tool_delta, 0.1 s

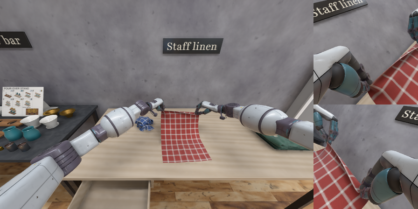R 351 490 754, -38 82 42, -55 -57 61, 0, tips 22 51 153, 30 65 155, 6 61 153. L 42 466 764, 32 82 47, -47 57 -68, 0, tips 20 -57 152, 32 -65 156, 6 -58 151. Base. Head 0 29. Camera 1474, 0 48 88, 100 0 0

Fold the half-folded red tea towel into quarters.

R483502529500499500500t505539480i498472486m501489493 L484495530500500500500t507466482i496529486m501507496 B500500500
